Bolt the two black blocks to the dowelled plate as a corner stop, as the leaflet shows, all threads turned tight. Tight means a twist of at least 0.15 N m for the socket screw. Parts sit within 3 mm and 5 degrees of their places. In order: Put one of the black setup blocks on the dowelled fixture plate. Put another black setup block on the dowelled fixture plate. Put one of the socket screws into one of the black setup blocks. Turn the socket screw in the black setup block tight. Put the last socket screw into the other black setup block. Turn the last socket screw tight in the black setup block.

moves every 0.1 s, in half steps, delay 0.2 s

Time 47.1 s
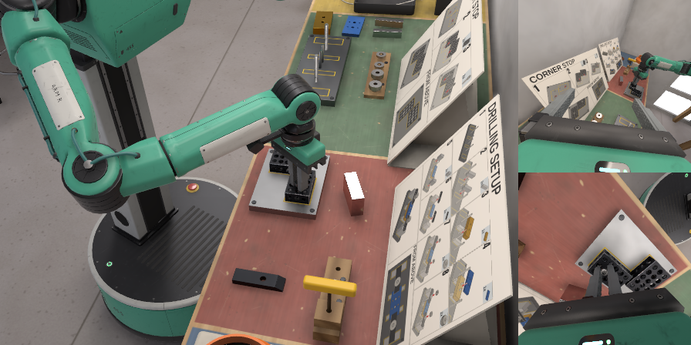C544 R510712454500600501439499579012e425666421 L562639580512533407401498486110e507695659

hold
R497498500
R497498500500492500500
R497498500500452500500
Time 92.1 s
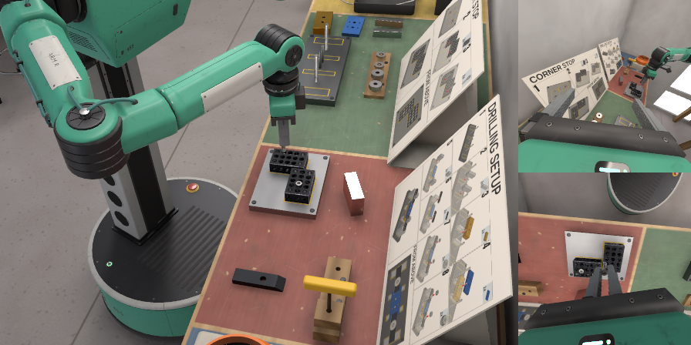C544 R503697474499600500484500599012e431641418 L562639580512533407401498486110e507695659

R495518507500484500500
R497514500
R497508500
R497504500
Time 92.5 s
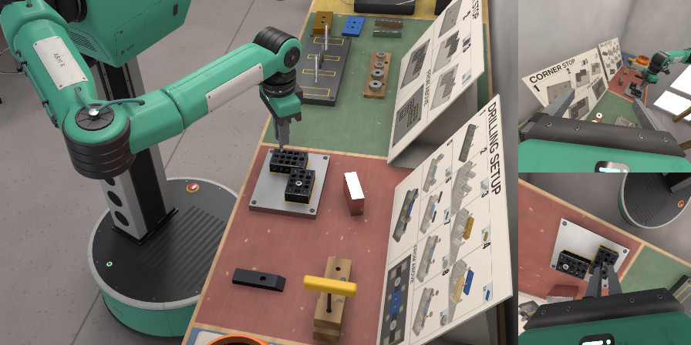C544 R503701476500600500465500594012e432642419 L562639580512534407401498486110e507695659

R497502500
hold
R497500498
hold
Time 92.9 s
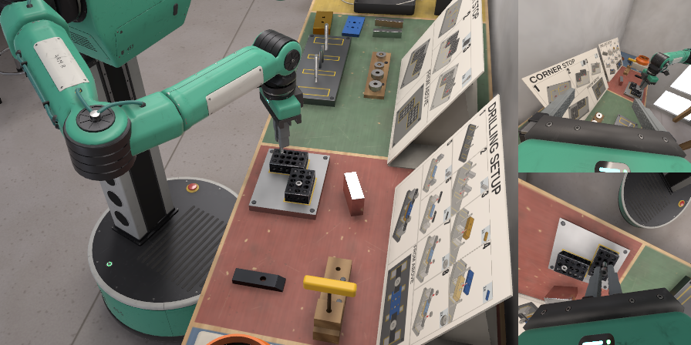C544 R503702477500600500466500594012e432643419 L562639580512533407401498486110e507695659

hold
R497498500
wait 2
R497502500503498500500
R496506502
R496510502502498501500
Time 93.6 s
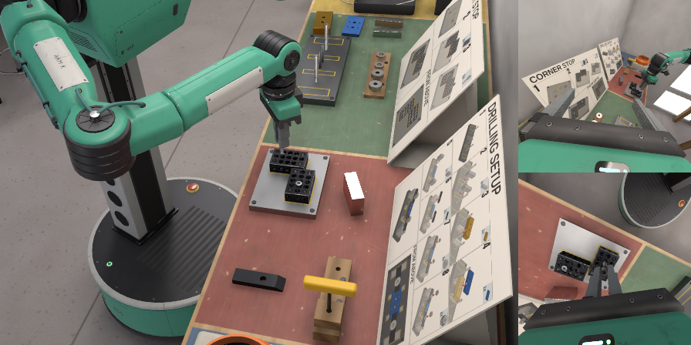C544 R503702477500600501465499594012e432643419 L562639580512533407401498486110e507695659

R497510500
R498510499
R497510498
R496506499
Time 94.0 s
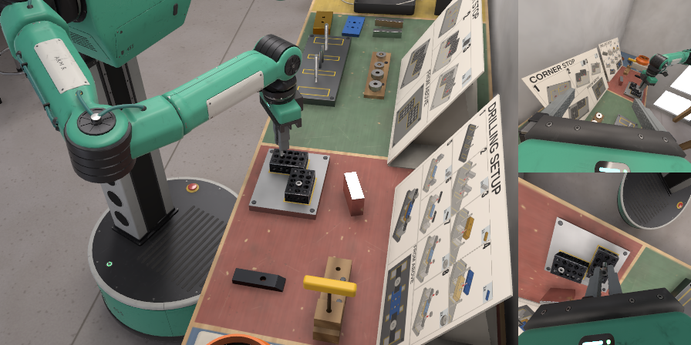C544 R503705477499600501464498593012e432645419 L562639580512533407401498486110e507695659

hold
hold
R497504500
R497512500
R497518500
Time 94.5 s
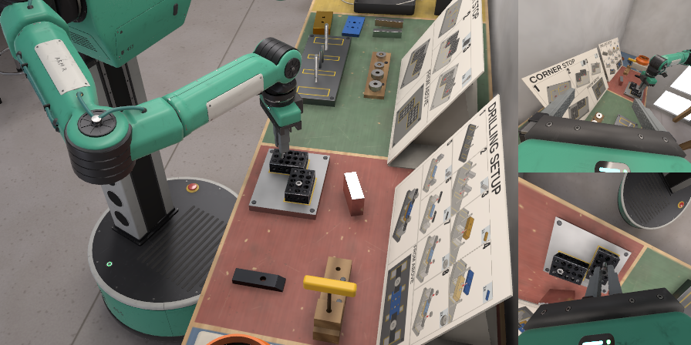C544 R503706477499600501464499593012e432645419 L562639580512533407401498486110e507695659

R497520500
R497518500
R497514500
hold
